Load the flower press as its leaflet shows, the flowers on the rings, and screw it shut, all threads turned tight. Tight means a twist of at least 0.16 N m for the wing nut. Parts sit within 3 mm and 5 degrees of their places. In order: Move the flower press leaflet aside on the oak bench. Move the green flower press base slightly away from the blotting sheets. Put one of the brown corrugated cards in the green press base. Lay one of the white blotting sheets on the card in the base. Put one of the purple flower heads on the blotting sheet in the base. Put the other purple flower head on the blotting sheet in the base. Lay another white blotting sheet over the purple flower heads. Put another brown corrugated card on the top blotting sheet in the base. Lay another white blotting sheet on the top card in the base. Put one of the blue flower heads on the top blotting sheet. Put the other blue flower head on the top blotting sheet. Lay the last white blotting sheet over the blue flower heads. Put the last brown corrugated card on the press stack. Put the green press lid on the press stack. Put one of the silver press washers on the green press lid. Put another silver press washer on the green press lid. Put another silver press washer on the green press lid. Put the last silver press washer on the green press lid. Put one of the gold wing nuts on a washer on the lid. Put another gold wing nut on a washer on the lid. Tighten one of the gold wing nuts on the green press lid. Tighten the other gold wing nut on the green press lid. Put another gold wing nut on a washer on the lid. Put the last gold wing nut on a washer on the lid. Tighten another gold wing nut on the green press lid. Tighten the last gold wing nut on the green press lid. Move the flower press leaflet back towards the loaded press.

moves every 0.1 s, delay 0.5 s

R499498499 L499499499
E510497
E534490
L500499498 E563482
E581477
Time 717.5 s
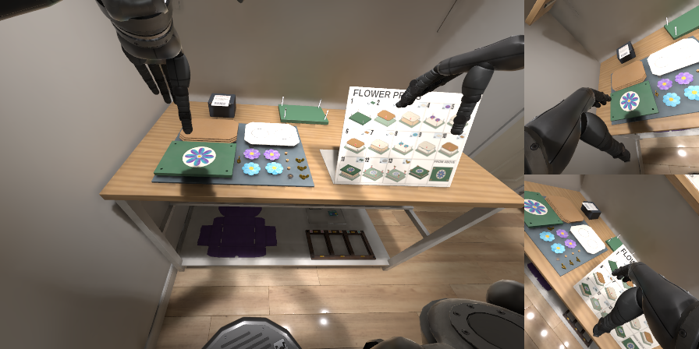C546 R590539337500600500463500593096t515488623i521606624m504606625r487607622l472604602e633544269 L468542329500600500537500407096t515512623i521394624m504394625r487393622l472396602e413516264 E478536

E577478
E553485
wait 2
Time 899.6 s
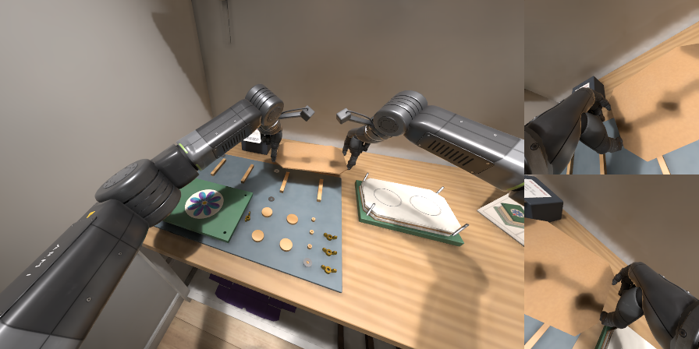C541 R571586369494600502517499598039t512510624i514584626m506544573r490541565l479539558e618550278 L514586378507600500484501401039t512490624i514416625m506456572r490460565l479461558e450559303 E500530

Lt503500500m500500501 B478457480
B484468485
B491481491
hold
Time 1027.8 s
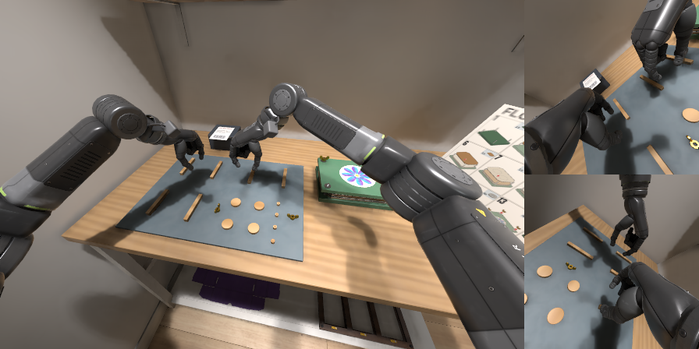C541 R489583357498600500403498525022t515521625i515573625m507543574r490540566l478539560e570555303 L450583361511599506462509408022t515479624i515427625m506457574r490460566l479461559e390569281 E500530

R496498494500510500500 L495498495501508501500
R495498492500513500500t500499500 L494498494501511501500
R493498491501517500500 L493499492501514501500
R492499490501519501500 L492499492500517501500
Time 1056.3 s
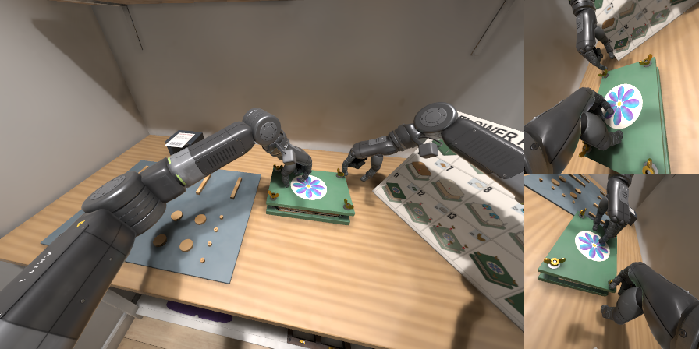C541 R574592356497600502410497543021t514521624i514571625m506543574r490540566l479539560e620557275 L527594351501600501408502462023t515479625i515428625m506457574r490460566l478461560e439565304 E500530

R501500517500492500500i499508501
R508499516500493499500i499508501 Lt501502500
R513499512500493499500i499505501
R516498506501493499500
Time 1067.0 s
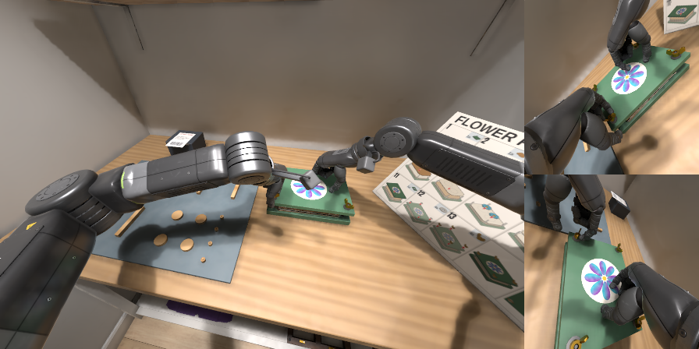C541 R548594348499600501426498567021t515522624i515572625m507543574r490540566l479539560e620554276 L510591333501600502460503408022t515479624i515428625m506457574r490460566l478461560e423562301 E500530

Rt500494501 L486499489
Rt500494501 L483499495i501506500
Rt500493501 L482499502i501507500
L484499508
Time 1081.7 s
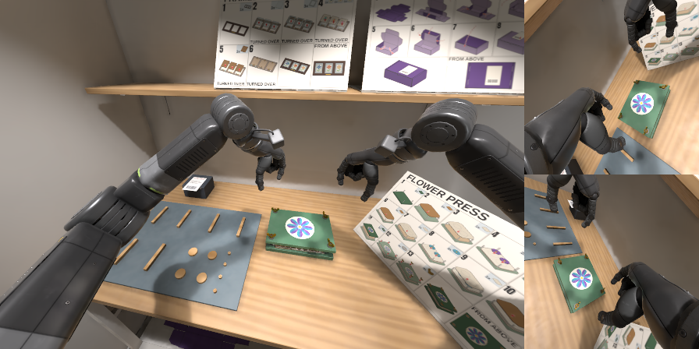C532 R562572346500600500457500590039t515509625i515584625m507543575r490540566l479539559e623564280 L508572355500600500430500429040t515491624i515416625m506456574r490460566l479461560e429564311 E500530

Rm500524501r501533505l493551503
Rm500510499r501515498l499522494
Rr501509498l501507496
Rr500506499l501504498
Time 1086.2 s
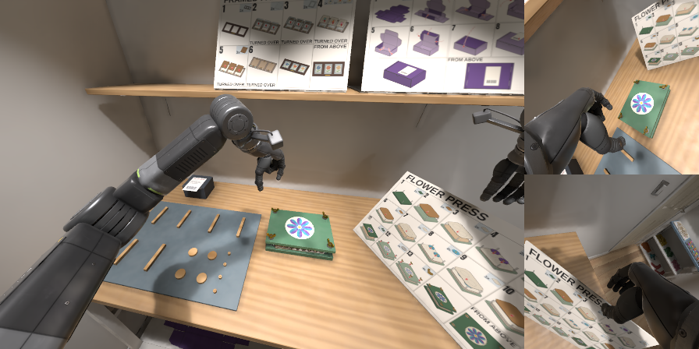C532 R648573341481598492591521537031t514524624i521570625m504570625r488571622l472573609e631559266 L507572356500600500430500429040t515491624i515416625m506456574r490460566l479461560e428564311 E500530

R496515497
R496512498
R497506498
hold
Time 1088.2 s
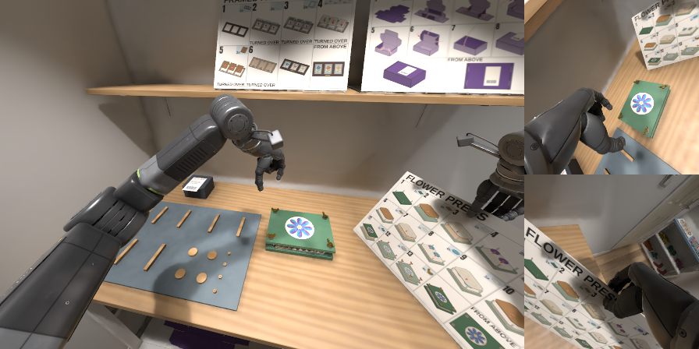C532 R645587339481598492591521537009t516534624i521559625m504559625r488553622l472558609e634564260 L507572356500600500430500429040t515491624i515416625m506456574r490460566l479461560e429564312 E500530

Rt502518494i500493496m500498498
Rt503527489i499488494m500496497r500497500l500497500
Rt503527488i499485493m500494498r500496500l501498499
R498497498i498484493r501495498l502496499
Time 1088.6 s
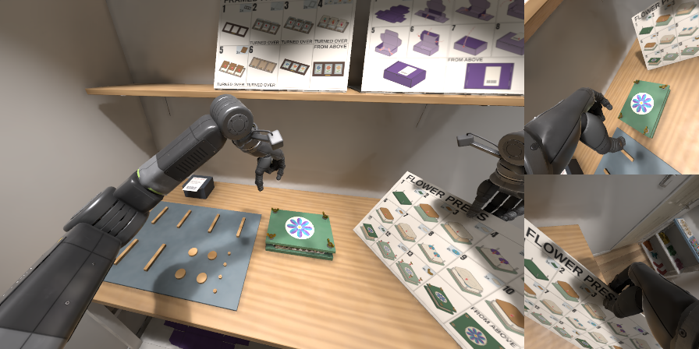C532 R645587339481598492591521537004t515534625i521553626m504553625r488551621l472553609e634564260 L507572356500600500430500429040t515491624i515416625m506456574r490460566l479461560e429564312 E500530

R493495497r501494497
R487492496l500498499
R482490494t499527488r501496498l500498499
R478488493
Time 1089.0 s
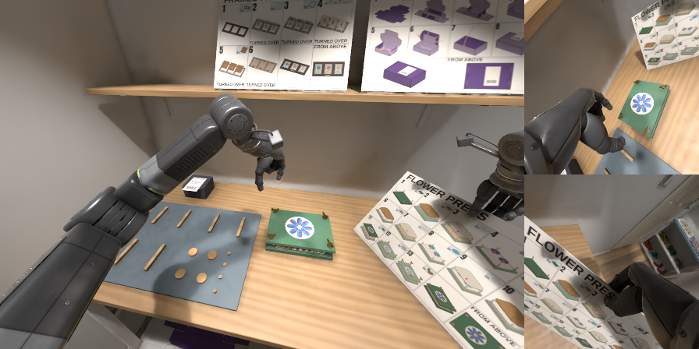C532 R645587339481598492591521537000t515539624i521552625m504552624r487551622l472553610e634564260 L507572356500600500430500429040t515491624i515416625m506456574r490460566l479461560e429564312 E500530

R477488492i492484492
R477488493e500495501
R478487493
R479484492
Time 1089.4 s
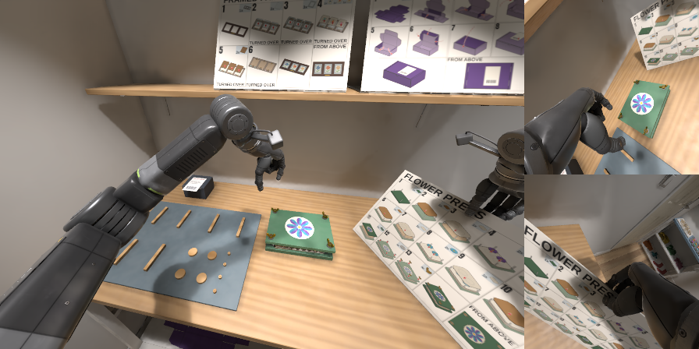C532 R642585338481598492591521537000t518538624i528551625m504550624r487549622l473551609e634563260 L507572356500600500430500429040t515491624i515416625m506456574r490460566l479461560e428564312 E500530

R484476493500499500500t502525489i500484493m501495497e499489503
R489472493500497500500e500480499 Le501500500
R492477490500493500500e503483492
R491489485499489501500e505493486
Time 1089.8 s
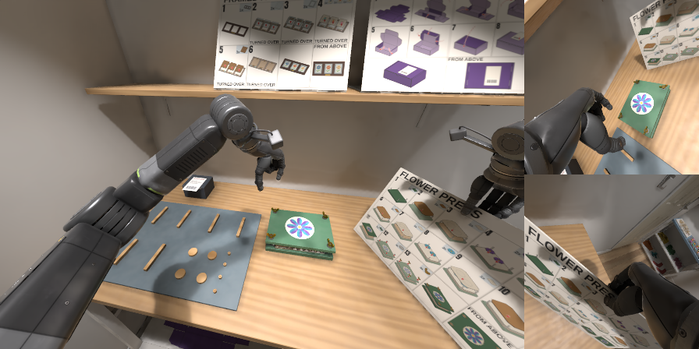C532 R634581336481598492591521537000t515539624i520552625m503551624r488549622l473550609e634562260 L507572356500600500430500429040t515491624i515416625m506456574r490460566l479461560e428564311 E500530

R491496483499486501500
R491497483500486500500
R491497483500486500500t501524489i503483492r500499500l499500500
R491498483500486500500
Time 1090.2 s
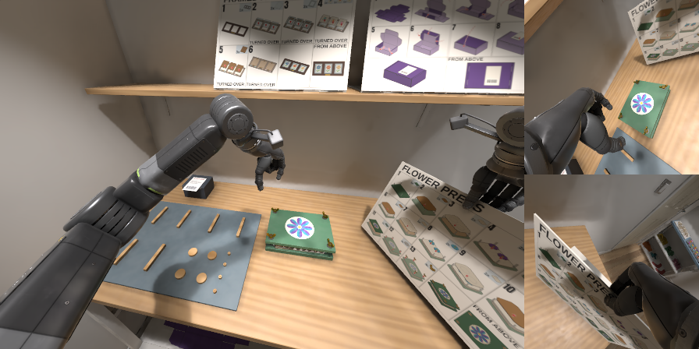C532 R628573333481598492590520539000t515540624i517552625m504550624r488547621l473549609e634558260 L507572355500600500430500429040t515491624i515416625m506456574r490460566l479461560e429564311 E500530

R491498483500486500500
R491497483500486500500
R491497483500487500500
R491497483500486501500
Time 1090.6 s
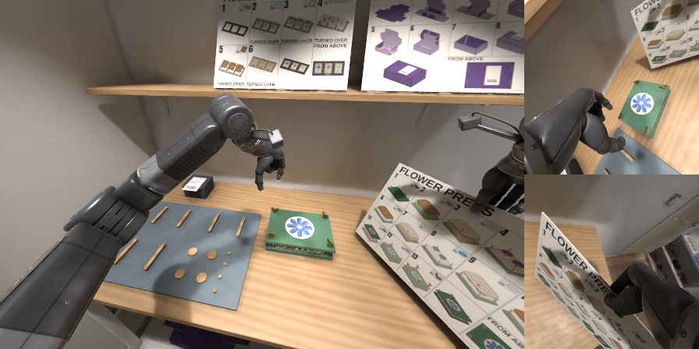C532 R625572327483598489581520554000t515540624i517553625m504550624r488547620l473549609e636556254 L507572355500600500430500429040t515491624i515416625m506456574r490460566l479461560e429564311 E500530

R491498483500486501500t499524489r501496498
R492498482500486500500
R491498483500487500500
R491497483500486500500
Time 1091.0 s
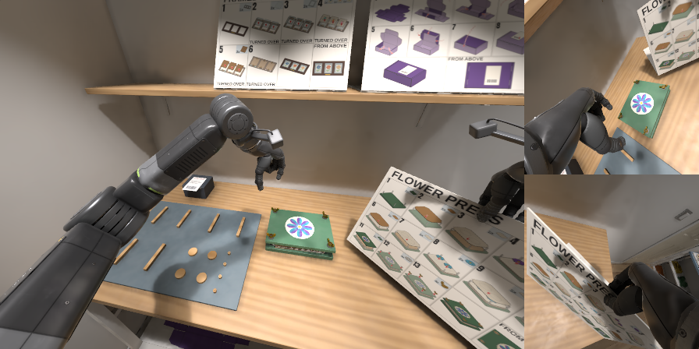C532 R623572321485598486571520567000t516539624i520552625m504551624r488548622l473549609e637557247 L507572356500600500430500429040t515491624i515416625m506456574r490460566l479461560e429564312 E500530

R491497483500486500500
R491497482500486500500
R491497483500486500500
R491497483500486500500t498524489r500498499
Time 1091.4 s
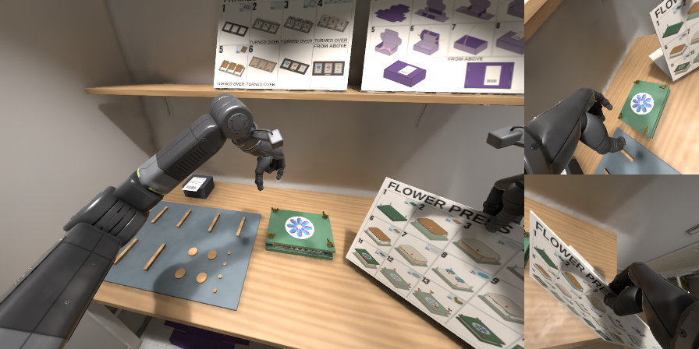C532 R619572314488598483555520581000t516539624i520552625m504551624r488548621l473549609e639558240 L507572356500600500430500429040t515491624i515416625m506456574r490460566l479461560e429564312 E500530

R491498483499487500500
R490498483499487500500
R491498483500486500500
R492498484500487501500
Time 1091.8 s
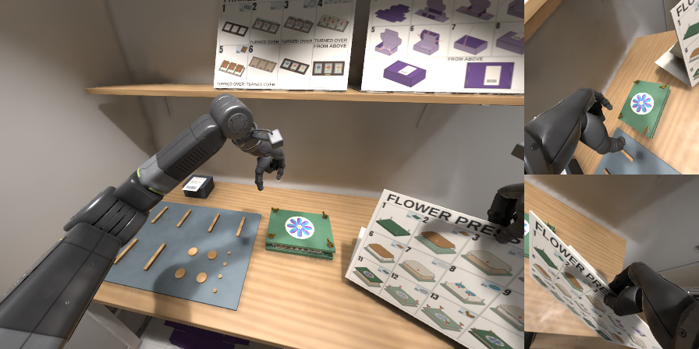C532 R617572308491598481541520589000t516539624i520552625m504551624r488548621l473549609e639558233 L507572356500600500430500429040t515491624i515416625m506456574r490460566l479461560e429564312 E500530

R493498487500490501500
R494497491500493500500
R496497495500496500500t497524489m501495497r501497498
R498498498500498500500
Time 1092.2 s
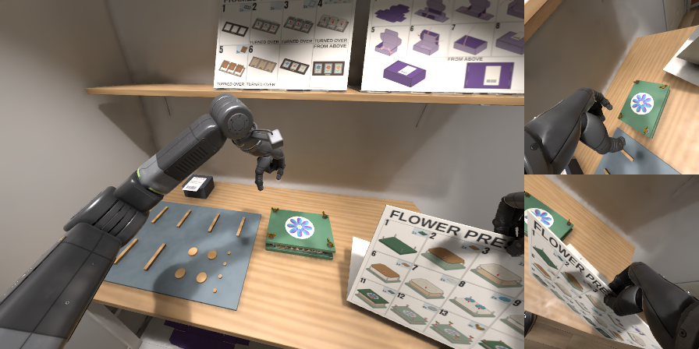C532 R613571301496598480522521595000t516539624i520552625m504551624r488548621l473549609e639558228 L507572356500600500430500429040t515491624i515416625m506456574r490460566l479461560e429564312 E500530

hold
R499498499
hold
hold
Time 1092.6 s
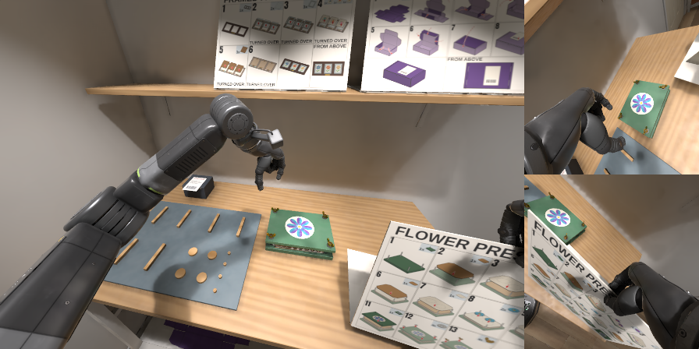C532 R611571297498598480509521597000t516539624i520552625m504551624r488548621l473549609e639559223 L507572356500600500430500429040t515491624i515416625m506456574r490460566l479461560e429564312 E500530

hold
B500503500
B502513501
B503526502
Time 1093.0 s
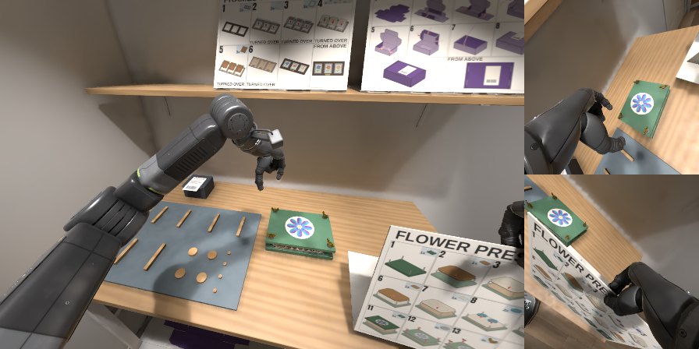C532 R611571296498598479508521598000t516539624i520552625m505551624r488548621l473549609e638559222 L507572356500600500430500429040t515491624i515416625m506456574r490460566l479461560e429564312 E500530

Rt496524489r500498499 B505540503
B506552503
B507560504
B507564504
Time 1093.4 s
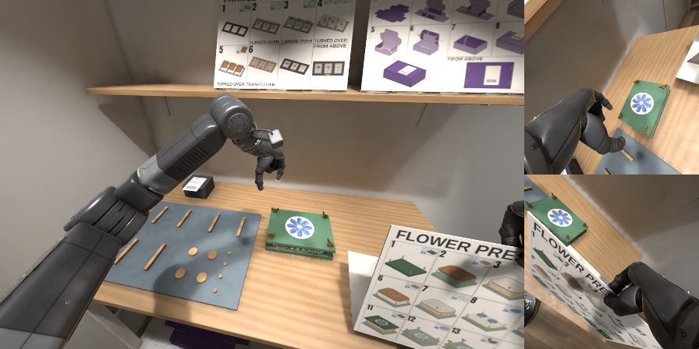C532 R611571296498598479508521598000t516539624i520552625m505551624r488548621l473549609e638559222 L507572356500600500430500429040t515491624i515416625m506456574r490460566l479461560e428564312 E500530

B508565504
B508563504
B507557504
B505548504
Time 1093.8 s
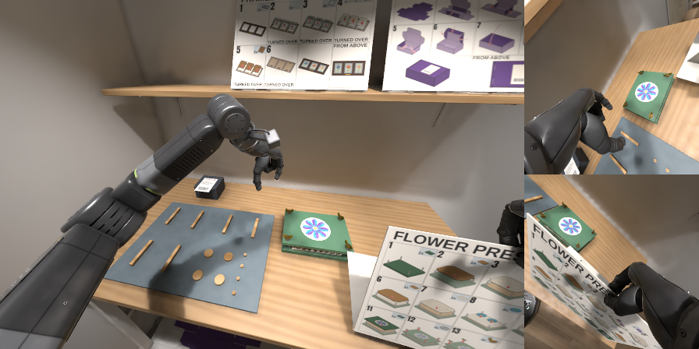C532 R610571296498598479508521598000t515539624i520552625m505551624r488548621l473549609e640559223 L506572356500600500430500429040t515491624i515416625m506456574r490460566l479461560e430565311 E500530

B504536502
B502522502
hold
Ri499485493
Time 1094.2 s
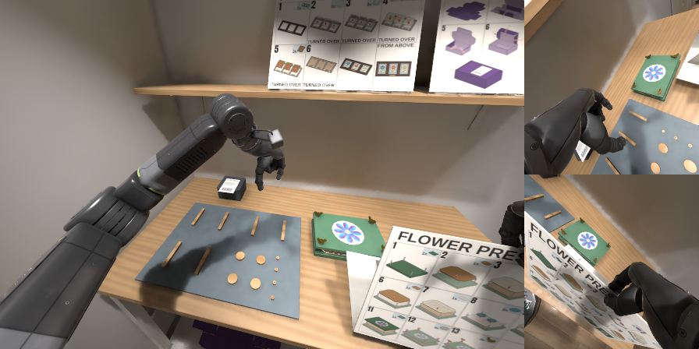C532 R611571296498598479508521597000t515539624i520552625m505551624r488549621l473549609e642559221 L507572356500600500430500429040t515491624i515416625m506456574r490460566l479461560e432564312 E500530

hold
hold
Ri501483493
hold
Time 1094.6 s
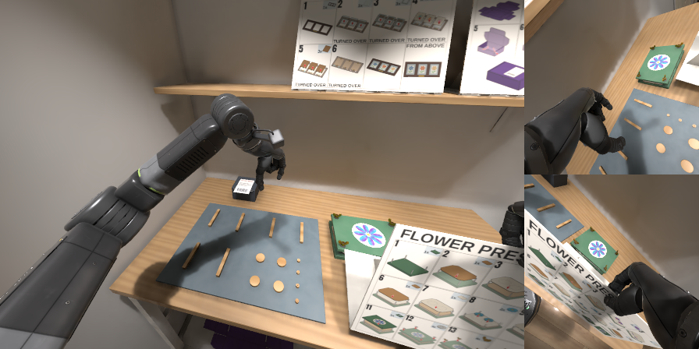C532 R612571296499598479508521597000t515539624i520552625m505551624r488549621l473549609e641559221 L508572356500600500430500429040t515491624i515416625m506456574r490460566l479461560e432564312 E500530

hold
Ri495487494
Rt499526488i495491495r501495497l502498500
hold
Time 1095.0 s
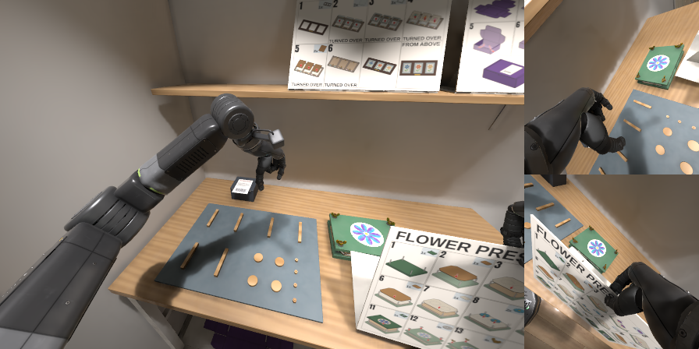C532 R611572296498598479508521597000t514539624i518552625m505551624r488548621l473549609e638559222 L507572356499600500430500429040t515491624i515416625m506456574r490460566l479461560e428564312 E500530

Rt501525489i498487494l500499500
Ri497486493r501497499
hold
hold
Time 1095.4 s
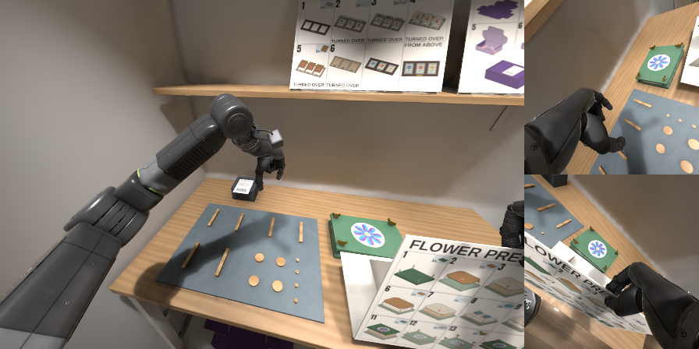C532 R611571296498598479508521598000t513538624i523550625m505551624r487550622l472550609e639559222 L507572356500600500430500429040t515491624i515416625m506456574r490460566l479461560e429564312 E500530

Rt502524489i502484493
hold
R499499500
R499505501500499500500
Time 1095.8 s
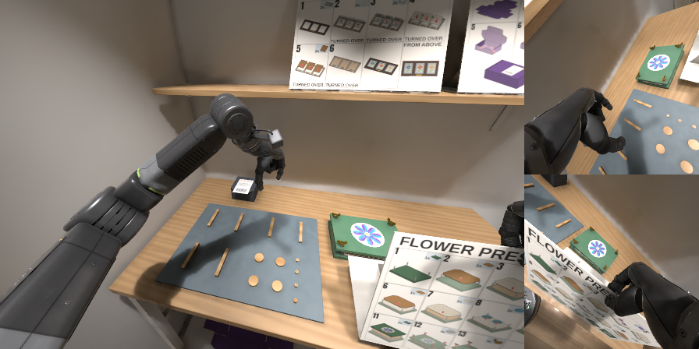C532 R611571296498598479508521597000t513539624i519552625m505551624r488549621l473549609e639559222 L507572356500600500430500429040t515491624i515416625m506456574r490460566l479461560e429564312 E500530

R499511502500498500500t503525489i500486493
R499515502500497500500
R500515503
R500513506i495489495
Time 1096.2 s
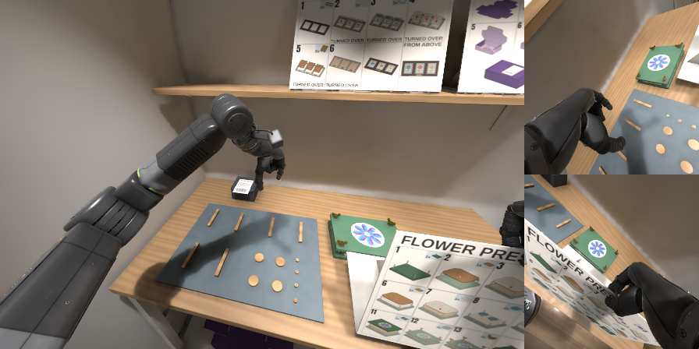C532 R611571296498598479508521598000t513539624i520551625m505551624r488549621l473549609e638559222 L507572356500600500430500429040t515491624i515416625m506456574r490460566l479461560e429564312 E500530

R501510511
R501508517i496487494l501500500
R501507520t502524489i498485493r500497498
R501508520
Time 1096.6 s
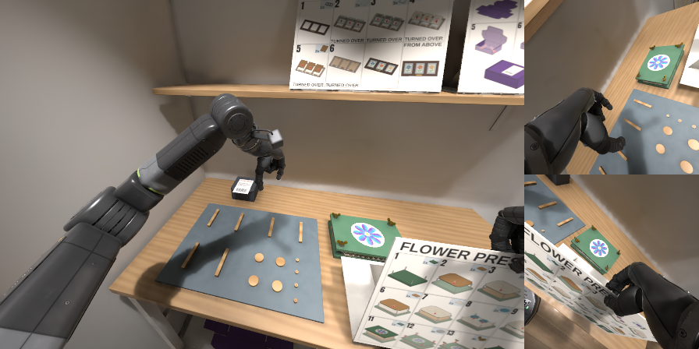C532 R611576297498598479505521598000t515538624i525551625m505551624r488550621l473549609e638559220 L507572356500600500430500429040t515491624i515416625m506456574r490460566l479461560e429564312 E500530

R501509519
R501509518i502484493
R501509516
R501509514
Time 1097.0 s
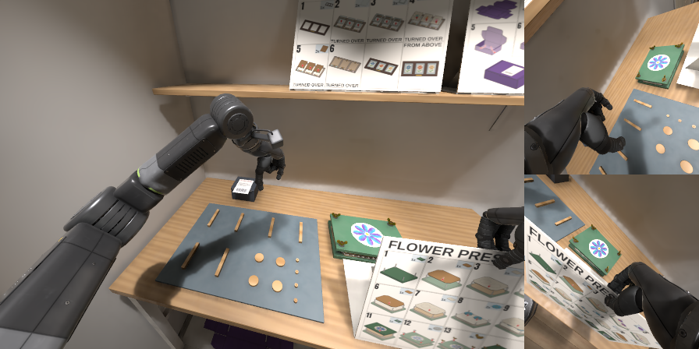C532 R612580303499598479505521598000t514539624i523552625m505551624r488549621l473549609e638559221 L507572356500600500430500429040t515491624i515416625m506456574r490460566l479461560e429564312 E500530

R500508511t503517494i503487495m500495498r500497499l500498499
R499504506t501505499i501496499m500499500r500499500l500499500
Rt500499500i499500500m500501500r500501500l501500500
Rt499499499i498501499r500502500l500501500
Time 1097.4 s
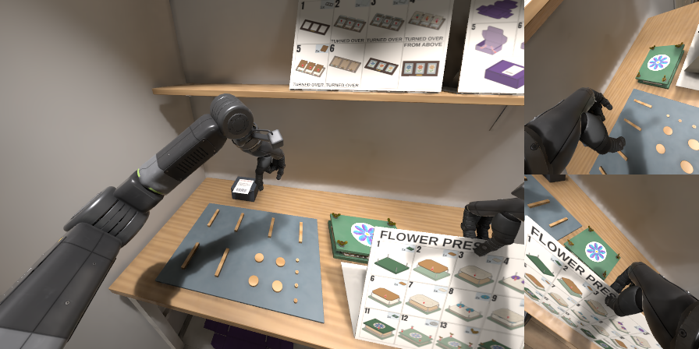C532 R613583310498598479505521598000t513539623i517552625m505551624r488550621l473550610e639559228 L507572356500600500430500429040t515491624i515416625m506456574r490460566l479461560e429564312 E500530

Rt500499499i499502499m500502499r500502499l500502500
Rt500498500m500502500r500503500
Rt500494500i499507500m500507500r500508500l501507500
Rt501490501i501512501m500511501r501509500l500516500
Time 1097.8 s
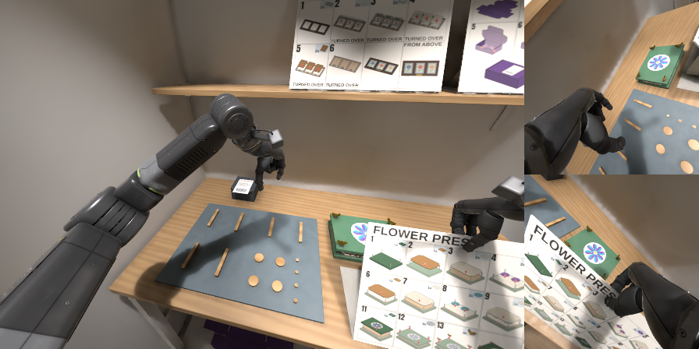C532 R614586314498598479505521598000t514538624i518553625m505552625r487550621l472551610e639559231 L507572356500600500430500429040t515491624i515416625m506456574r490460566l479461560e429564312 E500530

Ri503510501m500510501r500510500
Rt501495501r500509501l500508499
Rt501498500i501503500m499503500l500503499
Ri502501500
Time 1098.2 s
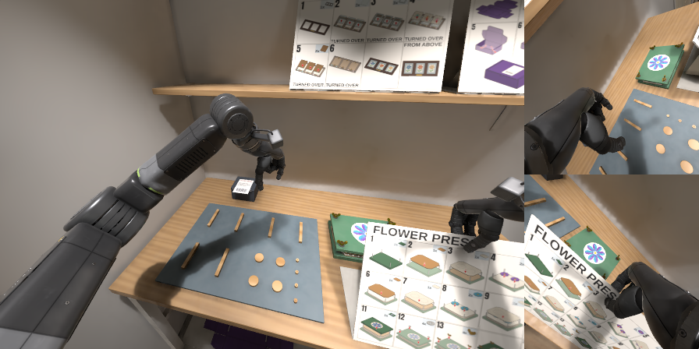C532 R614586314498598479505521598004t513536623i516555625m505555624r487554621l472554610e639559231 L507572356500600500430500429040t515491624i515416625m506456574r490460566l479461560e429564312 E500530

Rr500501500
hold
R499498500
R499493501
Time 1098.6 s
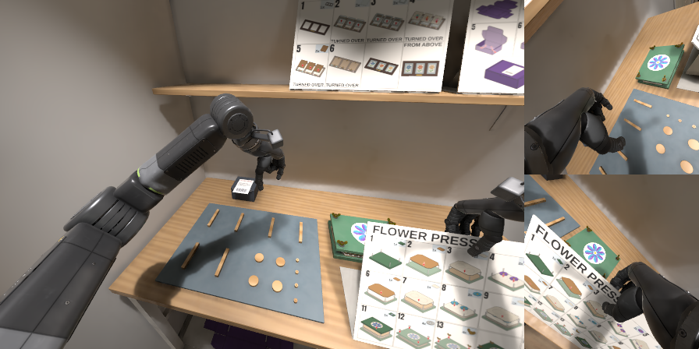C532 R614586314498598479505521598025t514527624i519566626m505566625r488566622l472568609e639559231 L507572356500600500430500429040t515491624i515416625m506456574r490460566l479461560e429564312 E500530

R499487502
R499479503
R499474504
R498472506
R495473508t500496500i500504500m500503500r500503500l500504500
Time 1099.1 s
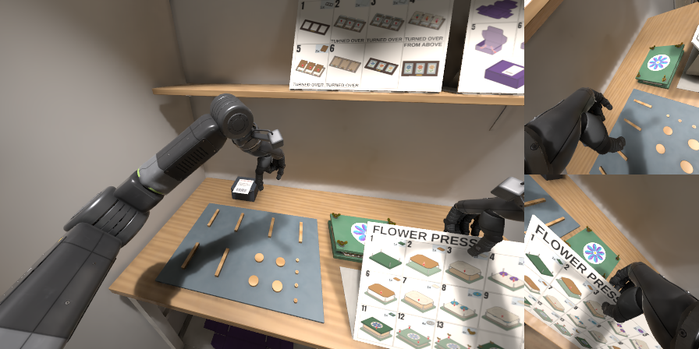C532 R614586315498598479505521598026t515527624i521567626m504568625r488568622l472570609e639559231 L507572356500600500430500429040t515491624i515416625m506456574r490460566l479461560e429564312 E500530

R485478515502499499500t500493500i500507500m500507500r500507500l500507500
R476485522504499499500
R472491524505499499500
R474494521504499500500
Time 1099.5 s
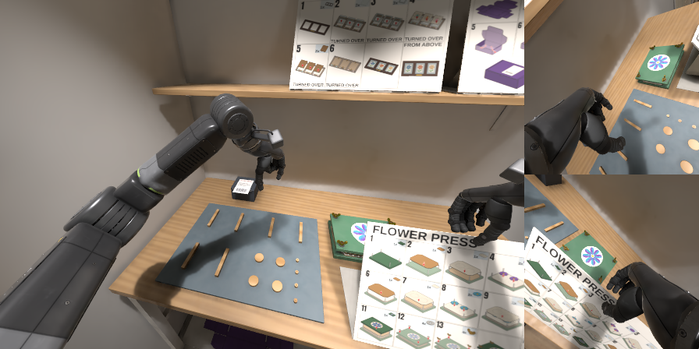C532 R614578316498598479505521598026t515526624i521567626m504568625r488568622l472570609e639558235 L507572356500600500430500429040t515491624i515416625m506456574r490460566l479461560e429564312 E500530

R480496515503499500500
R487497509e499496510
R493498504
R497498501501500500500
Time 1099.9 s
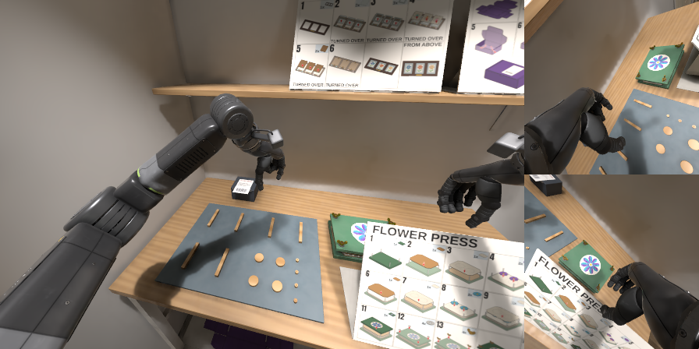C532 R608571323499598483504518598038t515520624i521574626m504574625r488574622l472576609e638558245 L507572356500600500430500429040t515491624i515416625m506456574r490460566l479461560e429564312 E500530

hold
hold
hold
hold
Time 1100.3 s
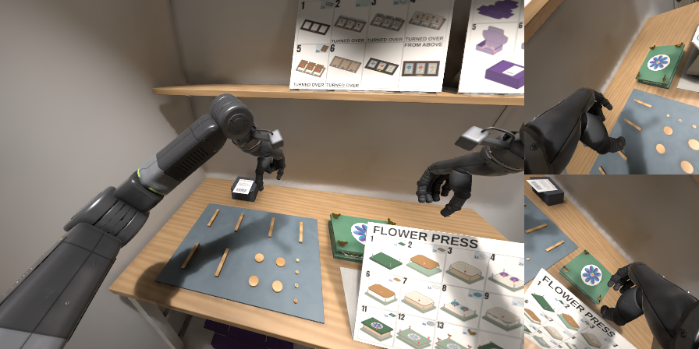C532 R601570329500599486503514599039t515520624i521574626m504575625r488575622l472576609e636557253 L507572356500600500430500429040t515491624i515416625m506456574r490460566l479461560e429565312 E500530

hold
hold
hold
hold
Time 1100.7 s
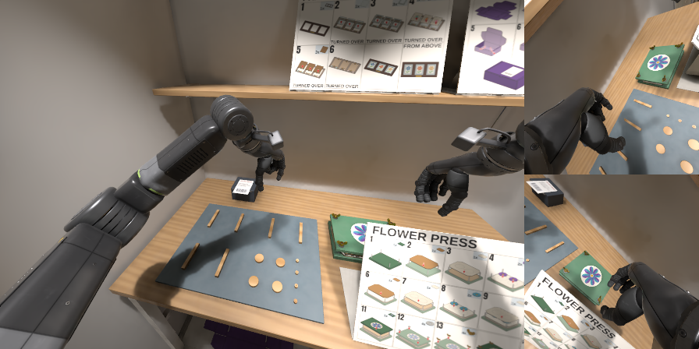C532 R601570330499599486503514599039t515520624i521574626m504575625r488575622l472576609e636557253 L507573356500600500430500429040t515491624i515416625m506456574r490460566l479461560e429565312 E500530

hold
hold
hold
hold
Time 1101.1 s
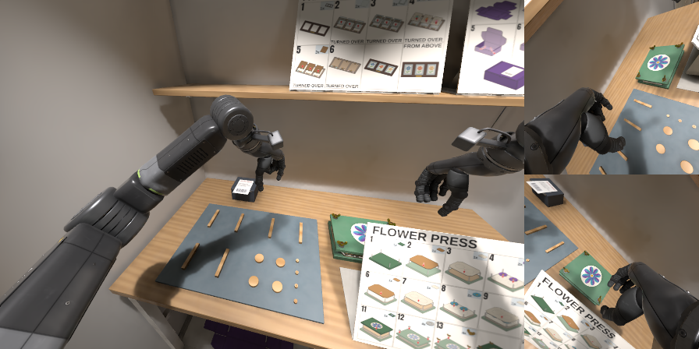C532 R601570330499599486503514599039t515520624i521574626m504575625r488575622l472576609e636557253 L507572356500600500430500429040t515491624i515416625m506456574r490460566l479461560e429565312 E500530

done
